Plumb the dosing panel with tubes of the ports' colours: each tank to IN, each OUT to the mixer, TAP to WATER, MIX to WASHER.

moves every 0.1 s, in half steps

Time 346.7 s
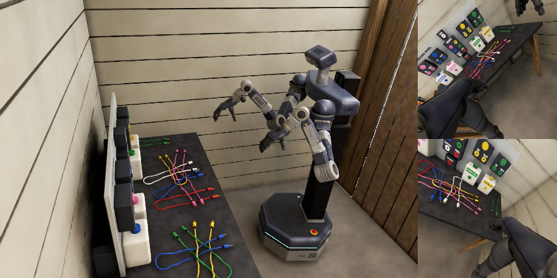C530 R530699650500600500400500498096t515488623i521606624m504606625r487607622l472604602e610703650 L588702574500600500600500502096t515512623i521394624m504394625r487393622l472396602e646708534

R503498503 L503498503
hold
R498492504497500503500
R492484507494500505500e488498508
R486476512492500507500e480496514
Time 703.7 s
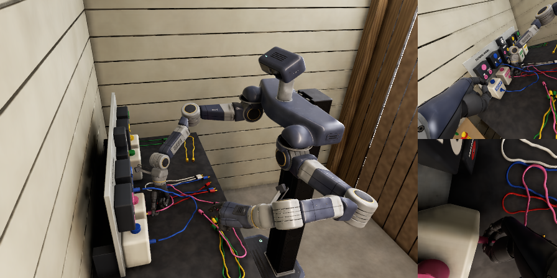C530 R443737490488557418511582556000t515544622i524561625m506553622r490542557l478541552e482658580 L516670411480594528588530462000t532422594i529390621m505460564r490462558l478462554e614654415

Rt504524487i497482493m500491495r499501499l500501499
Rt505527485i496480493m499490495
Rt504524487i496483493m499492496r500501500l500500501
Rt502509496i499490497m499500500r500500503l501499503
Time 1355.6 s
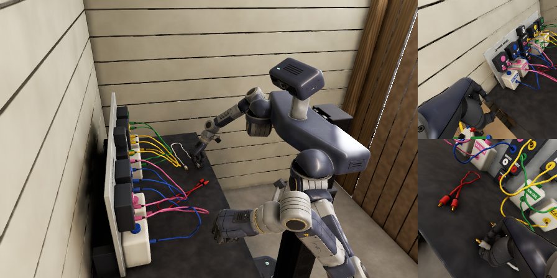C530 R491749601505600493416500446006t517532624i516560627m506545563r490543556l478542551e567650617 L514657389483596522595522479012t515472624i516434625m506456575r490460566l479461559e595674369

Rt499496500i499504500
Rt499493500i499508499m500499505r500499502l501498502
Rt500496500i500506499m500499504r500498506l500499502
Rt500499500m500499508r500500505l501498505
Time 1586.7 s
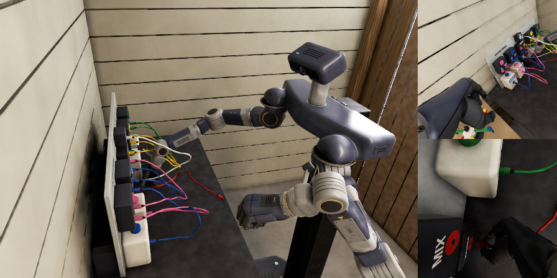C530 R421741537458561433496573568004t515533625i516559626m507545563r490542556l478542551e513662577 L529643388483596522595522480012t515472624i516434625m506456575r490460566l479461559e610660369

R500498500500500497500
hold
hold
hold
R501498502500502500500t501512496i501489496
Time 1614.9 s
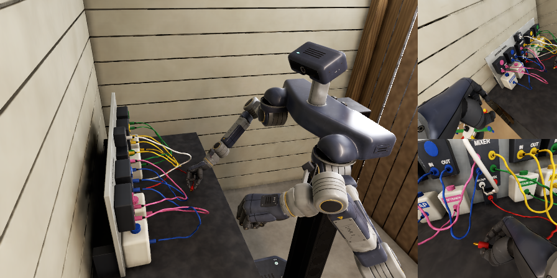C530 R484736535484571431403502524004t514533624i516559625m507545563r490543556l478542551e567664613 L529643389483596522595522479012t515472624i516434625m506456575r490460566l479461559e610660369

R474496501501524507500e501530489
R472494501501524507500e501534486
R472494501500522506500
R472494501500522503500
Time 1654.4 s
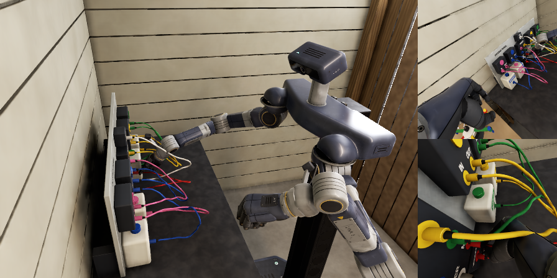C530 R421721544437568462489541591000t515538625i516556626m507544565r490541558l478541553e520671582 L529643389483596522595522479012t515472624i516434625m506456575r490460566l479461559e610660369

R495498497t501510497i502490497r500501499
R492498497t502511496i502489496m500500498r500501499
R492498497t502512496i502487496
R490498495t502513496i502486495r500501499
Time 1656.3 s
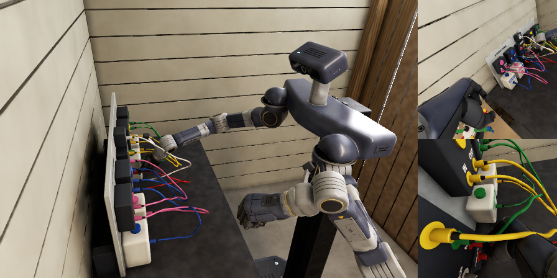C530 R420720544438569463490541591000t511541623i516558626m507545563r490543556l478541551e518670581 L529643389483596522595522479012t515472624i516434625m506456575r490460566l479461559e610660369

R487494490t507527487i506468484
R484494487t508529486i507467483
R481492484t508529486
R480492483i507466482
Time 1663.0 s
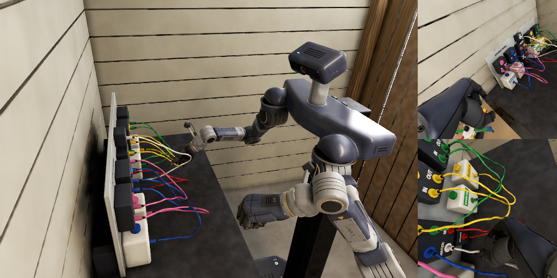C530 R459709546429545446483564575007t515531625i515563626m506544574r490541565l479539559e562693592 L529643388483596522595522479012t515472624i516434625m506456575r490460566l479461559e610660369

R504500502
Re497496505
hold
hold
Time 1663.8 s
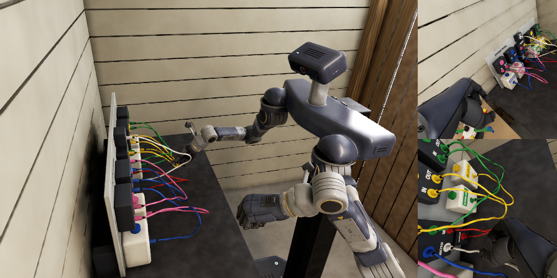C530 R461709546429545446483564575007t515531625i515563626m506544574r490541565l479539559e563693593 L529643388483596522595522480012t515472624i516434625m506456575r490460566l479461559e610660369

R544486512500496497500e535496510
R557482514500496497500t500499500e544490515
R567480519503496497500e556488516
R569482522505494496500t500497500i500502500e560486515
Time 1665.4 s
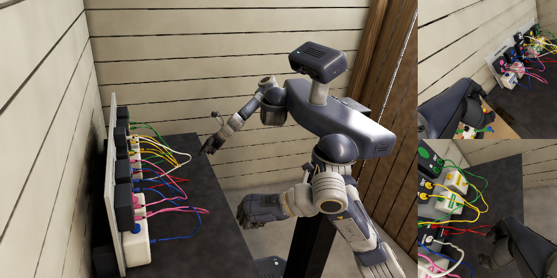C530 R495701557436553444479558579025t515519625i515574626m506544574r490541565l479539559e583634617 L529643389483596522595522479012t515472624i516434625m506456575r490460566l479461559e610660369

hold
R503496500 L503496500
R503488500e500486500 L503488500e500488500
R501474502e498472501 L501474502e500474500
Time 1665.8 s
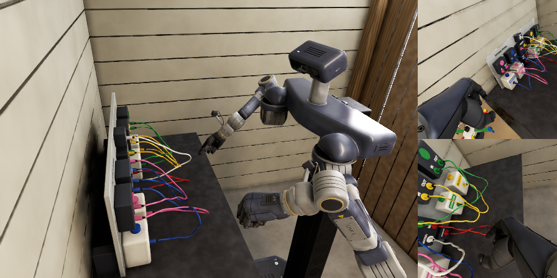C530 R495699557436553444479558579025t515519625i515574626m506544574r490541565l479539559e583633617 L529642388483596522595522480012t515472624i516434625m506456575r490460566l479461559e610659369

R501460502e500460500 L503460503e500460500
R501450502e500452500 L504448502e499452498
R503444500e500446500 L503444500e497448497
R503448500e500450500 L501450502e497452497
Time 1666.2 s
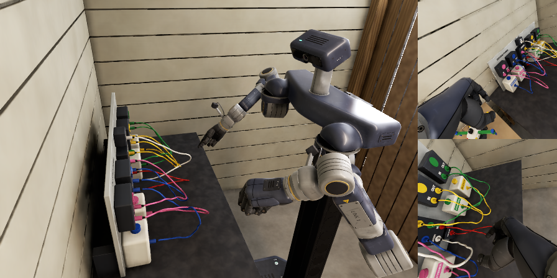C530 R495689557436553444479558579025t515519625i515574626m506544574r490541565l479539559e583622617 L529631389483596522595522479012t515472624i516434625m506456575r490460566l479461559e610648369

R501460502e500462500 L501460502e500462500
R501464502e500464500 L503462500e500462500
R503464500e500464500 L503462500e500464500
R503464500e500464500 L503464500e500464500
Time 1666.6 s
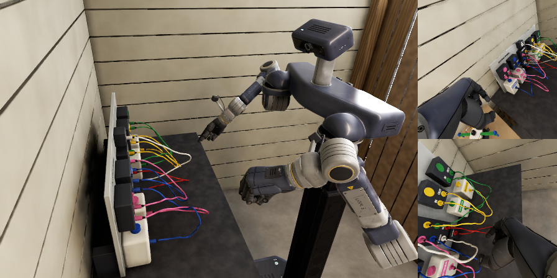C530 R495679557437553444479558579025t515519625i515574626m506544574r490541565l479539559e583613617 L529622389483596522595522479012t515472624i516434625m506456575r490460566l479461559e609640369

R503464500e500466500 L503464500e501466502
R501466502e500468500 L504466502e503466503
R501474502e498476501 L503474503e504474505
Re498490501
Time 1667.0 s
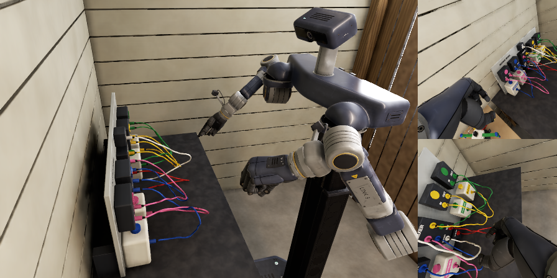C530 R495673557436553444479558579025t515519625i515574626m506544574r490541565l479539559e582607617 L529615389483596522595522480012t515472624i516434625m506456575r490460566l479461559e610632369

hold
hold
L503496500
hold
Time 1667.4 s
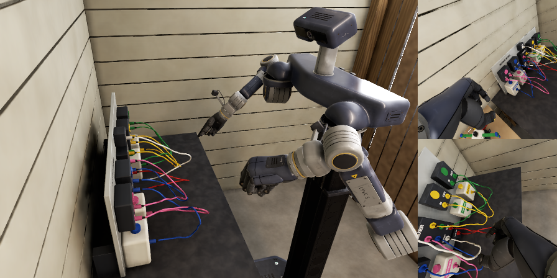C530 R495673557437553444479558579025t515519625i515574626m506544574r490541565l479539559e582607617 L529616389483596522595522480012t515472624i516434625m506456575r490460566l479461559e610632369

hold
hold
hold
hold
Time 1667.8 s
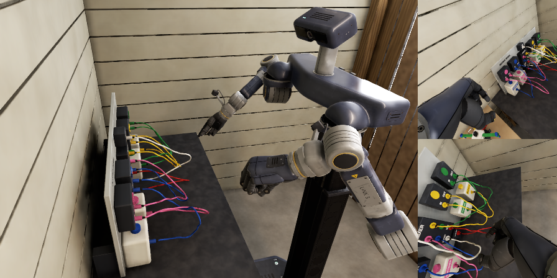C530 R495673557436553444479558579025t515519625i515574626m506544574r490541565l479539559e582607617 L529616389483596522595522480012t515472624i516434625m506456575r490460566l479461559e610632369

hold
hold
hold
hold
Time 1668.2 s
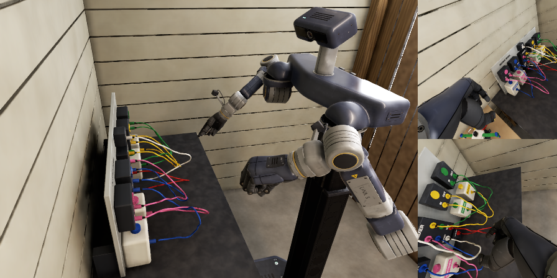C530 R495673557436553444479558579025t515519625i515574626m506544574r490541565l479539559e582607617 L529616389483596522595522480012t515472624i516434625m506456575r490460566l479461559e610632369

done
